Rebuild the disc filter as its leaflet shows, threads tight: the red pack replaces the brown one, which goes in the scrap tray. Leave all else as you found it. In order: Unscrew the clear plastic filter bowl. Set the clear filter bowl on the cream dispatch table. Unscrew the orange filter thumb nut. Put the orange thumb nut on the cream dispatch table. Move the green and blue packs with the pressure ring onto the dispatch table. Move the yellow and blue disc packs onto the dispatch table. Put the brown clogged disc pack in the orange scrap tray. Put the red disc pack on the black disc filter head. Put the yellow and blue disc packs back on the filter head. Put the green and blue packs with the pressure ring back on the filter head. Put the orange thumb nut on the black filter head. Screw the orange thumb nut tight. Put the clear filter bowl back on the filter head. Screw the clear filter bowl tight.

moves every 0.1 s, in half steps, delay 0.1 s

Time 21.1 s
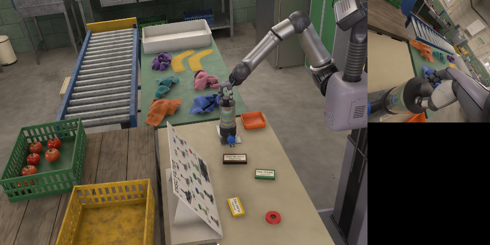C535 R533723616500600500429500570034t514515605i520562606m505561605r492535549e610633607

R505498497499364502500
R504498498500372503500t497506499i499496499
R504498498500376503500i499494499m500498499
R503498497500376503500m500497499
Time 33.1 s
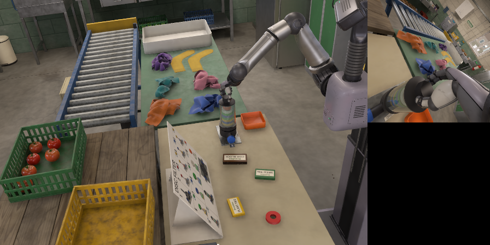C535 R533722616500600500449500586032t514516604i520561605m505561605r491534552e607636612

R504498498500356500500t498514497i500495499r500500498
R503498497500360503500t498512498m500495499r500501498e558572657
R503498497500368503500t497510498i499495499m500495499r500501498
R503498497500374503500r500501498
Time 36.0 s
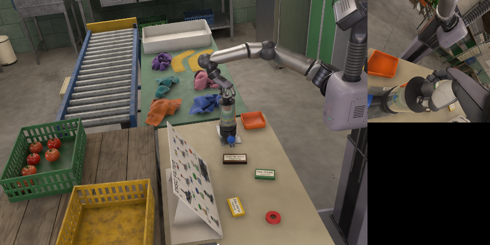C535 R533720615500600500582500443031t512517604i520561605m505561605r491536547e585673633

R504424498500582500500
R503410497500598500500
R503400497500610500500
R503394497497616500500
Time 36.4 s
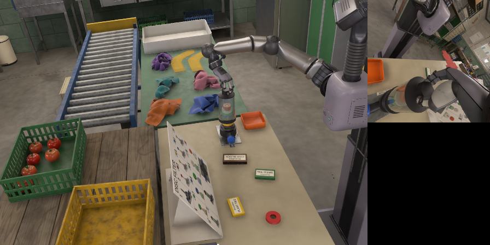C535 R533709616500600501553501415031t512517604i520561605m505561605r491536547e591669639

R504396498497618500500t502520495i499491498
R504404498497608500500e577474544
R503418497497596500500
R496436499497578500500
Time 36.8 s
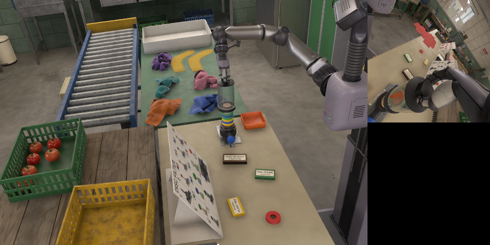C535 R533693616500600501492501400031t512517604i520561605m505561605r491536547e604663647

R485454503497562500500
R465470515498548499500
R439484528500542500500
R413500541500542500500
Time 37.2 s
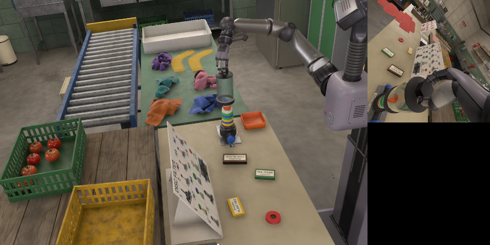C535 R531685617500600500455500411031t512517604i520561605m505561605r491536547e609660649

R399516549502542501500
R403544547502544501500
R415572542502544501500
R436604531502542501500
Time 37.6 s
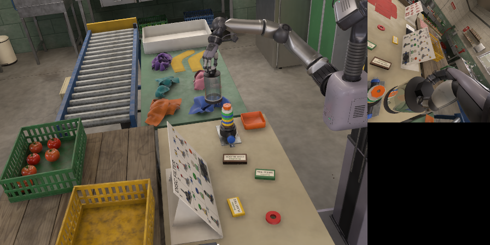C535 R516687624500600500435500424031t512517604i520561605m505561605r491536547e601659642

R453626524502538501500
R466638516500534500500
R473640514500532500500
R478624511500528500500
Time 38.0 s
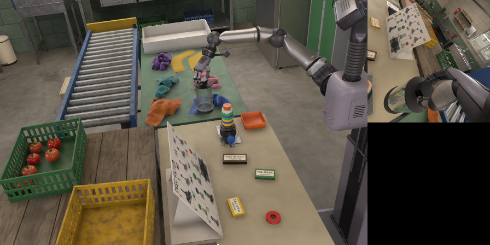C535 R507702628500600500422500438031t512517604i520561605m505561605r491536547e597664642

R482604509502524501500
R488574506500518503500
R493554502500514503500
R496538502
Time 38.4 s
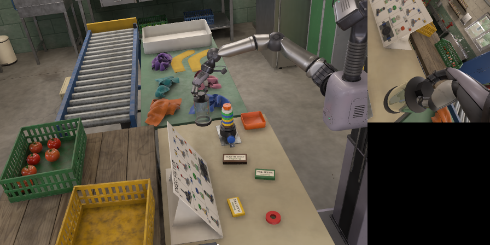C535 R503724630500600500412500452031t512517604i520561605m505561605r491536547e595669643

R499534502t503519495i498491498e495520506
R497532500
R500532500t502514497i498493499m500492498
R500528500t500505499i500498499m500498499
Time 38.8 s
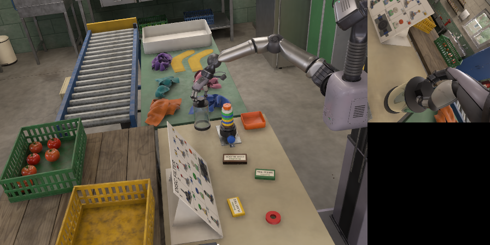C535 R502730631500600500411500455031t513517604i520561605m505561605r491536547e594672644

R501524498t499499500i501501500m500501500
R503516497t499498500i501502500m500502500
Rt499497500i500503500m500503500
Rt499496500i500504500m500504500
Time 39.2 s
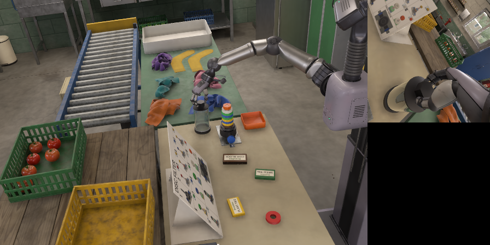C535 R502735631499600500411499455035t513515605i521562605m505563605r491536547e594674644

R501500498501500498500t500490500i499511500m500510500r500499504
Rt500492500i499511500r500498505
Rr500498506
Ri500501500m500501500r500499504
